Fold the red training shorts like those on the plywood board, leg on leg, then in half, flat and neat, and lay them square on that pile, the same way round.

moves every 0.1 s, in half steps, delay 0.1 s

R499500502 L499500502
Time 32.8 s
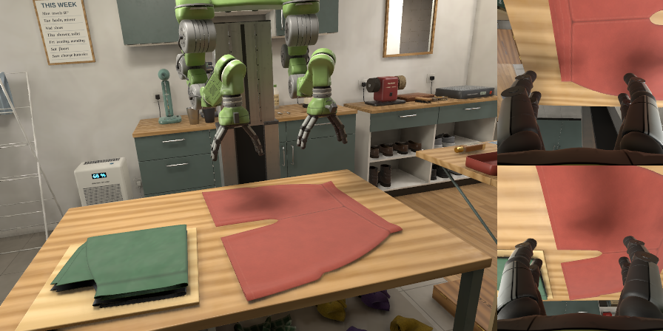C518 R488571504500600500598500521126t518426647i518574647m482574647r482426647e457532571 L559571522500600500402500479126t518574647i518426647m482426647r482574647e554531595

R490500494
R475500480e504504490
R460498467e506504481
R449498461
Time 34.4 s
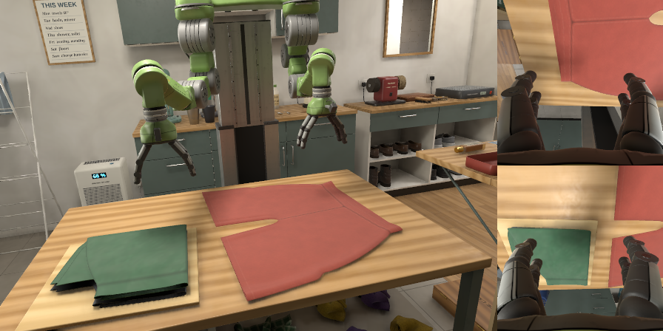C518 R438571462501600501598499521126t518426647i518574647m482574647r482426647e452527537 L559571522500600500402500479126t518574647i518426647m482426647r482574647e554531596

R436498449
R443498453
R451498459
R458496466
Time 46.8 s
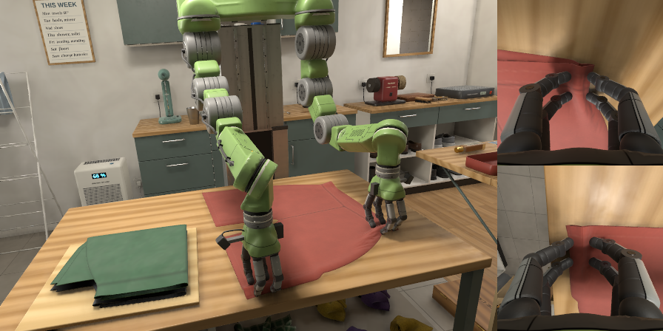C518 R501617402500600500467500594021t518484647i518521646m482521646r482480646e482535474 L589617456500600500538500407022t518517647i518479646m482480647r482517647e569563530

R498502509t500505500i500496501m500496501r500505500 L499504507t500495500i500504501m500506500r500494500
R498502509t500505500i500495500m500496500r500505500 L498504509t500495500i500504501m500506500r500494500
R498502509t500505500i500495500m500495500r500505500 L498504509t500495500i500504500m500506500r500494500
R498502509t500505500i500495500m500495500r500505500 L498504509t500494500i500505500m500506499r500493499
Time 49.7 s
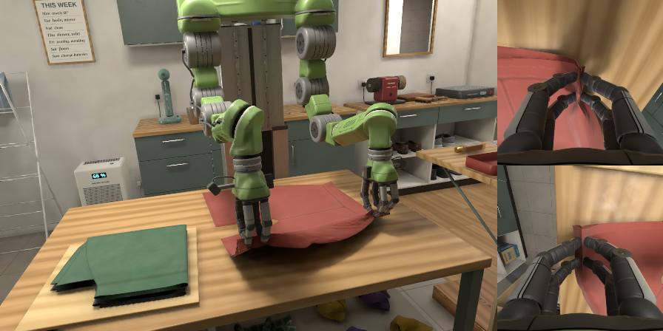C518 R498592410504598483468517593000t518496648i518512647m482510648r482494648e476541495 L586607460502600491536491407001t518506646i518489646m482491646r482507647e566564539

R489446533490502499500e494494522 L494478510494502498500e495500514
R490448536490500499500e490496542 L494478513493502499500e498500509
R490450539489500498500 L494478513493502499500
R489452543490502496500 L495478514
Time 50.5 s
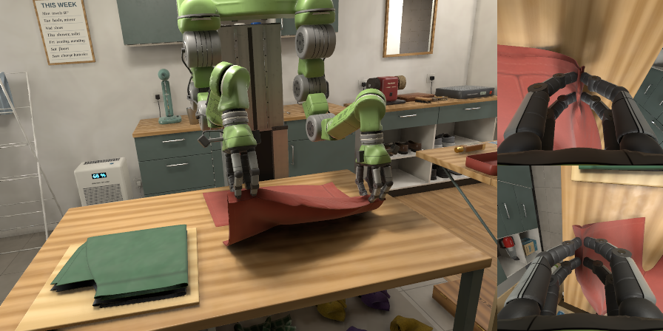C518 R494569427507594465470535589000t518496648i518512647m482510647r482494648e470543518 L584597465504598481533481408001t518506646i518489646m482491646r482507647e564565547

R489470543491502498500e491522532 L495484514496500499500e495492517
R488472540491500498500 L495484514496502499500
R488478540494500498500 L495488514496502499500
R488478538494502498500e491508532 L495486512496500499500
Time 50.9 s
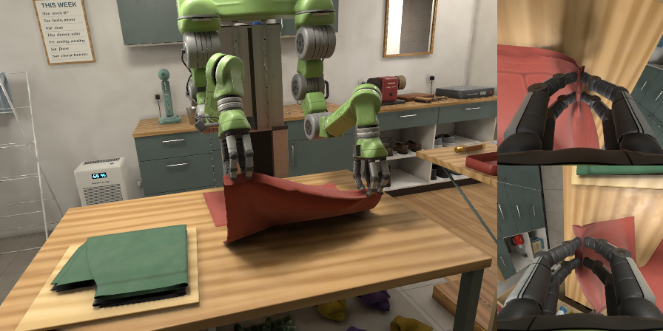C518 R492563435509591459472542586000t518496648i518512647m482510647r482494648e468546526 L583594468504597478533478408001t518506646i518489645m482491646r482507647e563564551

R489482533493502499500 L495490512496500499500
R492486530494500500500e493514523 L495490512e498500509
R493486526496500499500 L496492510498500499500m500533480e497494513
R494492516 L498496506498500499500
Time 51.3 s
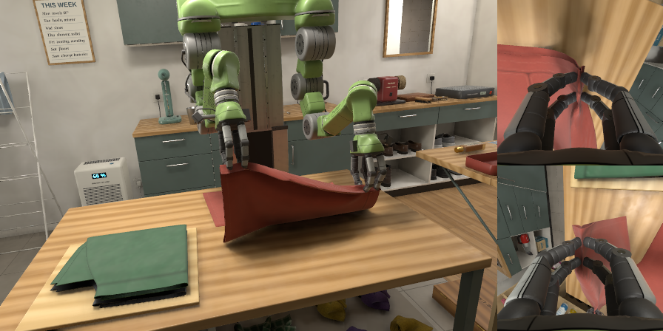C518 R490560441509589455473546585000t518496648i518512647m482510647r482494648e466548530 L582592470505597476532475409001t518506646i518489645m482491646r482507647e562564553

hold
hold
hold
L502498501
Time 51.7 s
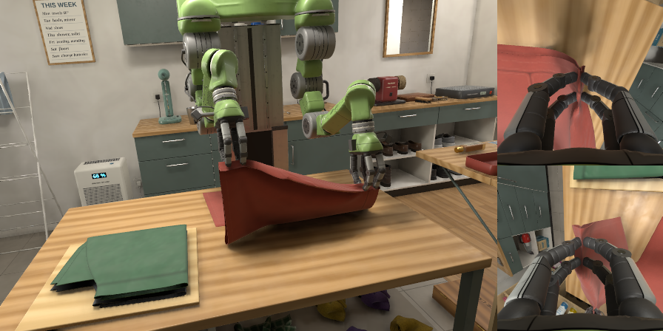C518 R489559443510588454473547584000t518496648i518512647m482510647r482494648e466548532 L582592470505597475532475409001t518506646i518489645m482491646r482507647e562564554

hold
hold
hold
hold
hold
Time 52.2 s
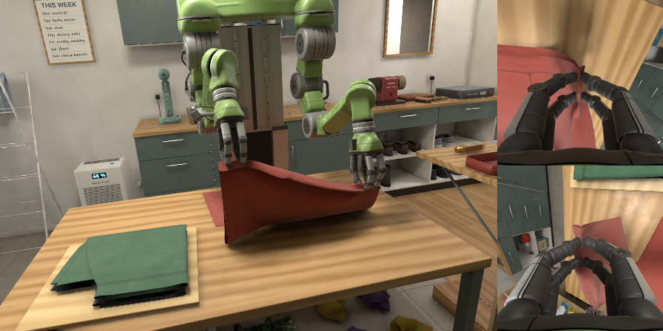C518 R489559443510588454473547584000t518496648i518512647m482510647r482494648e466548532 L582592470505597475532475409001t518506646i518489645m482491646r482507647e562564554

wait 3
B497500500
B487499500
B473498500
B460497500
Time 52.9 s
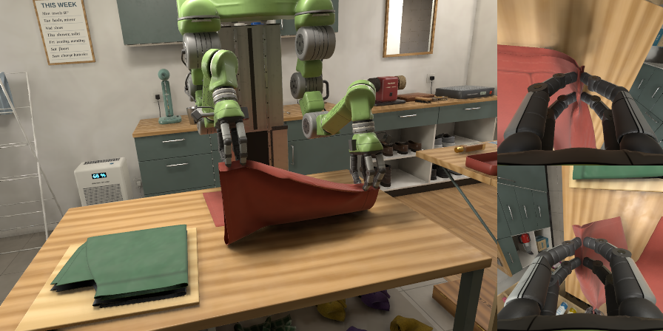C518 R489560444510589455473546584000t518496648i518512647m482510647r482494648e465548534 L582592471505597476532475409001t518506646i518489645m482491646r482507647e561564556

B449496500
B442495500
B438495500
B440496500
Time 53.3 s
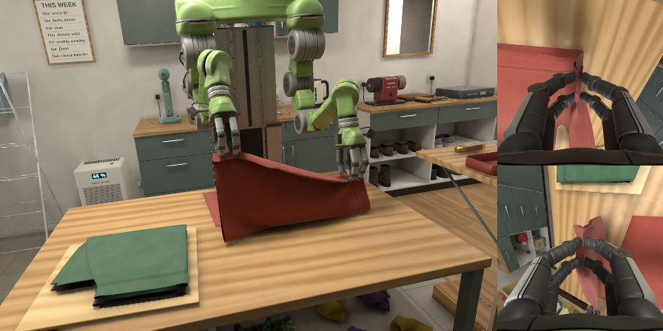C518 R483559465510588454473547584000t518496648i518512647m482510647r482494648e459548555 L576591492505597475532475409001t518506646i518489645m482491646r482507647e555564576

B444496500
B452497500
B462497500
B475498500
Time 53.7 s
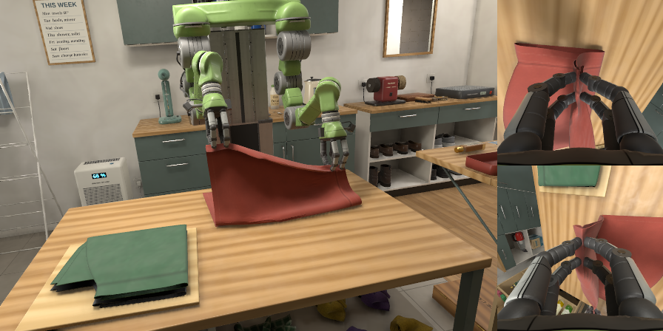C518 R476559489510588454473547584000t518496648i518512647m482510647r482494648e453548577 L569591516506597475532474409001t518506646i518489645m482491646r482507647e549564599

L501502496500500500500 B489499500
hold
hold
hold
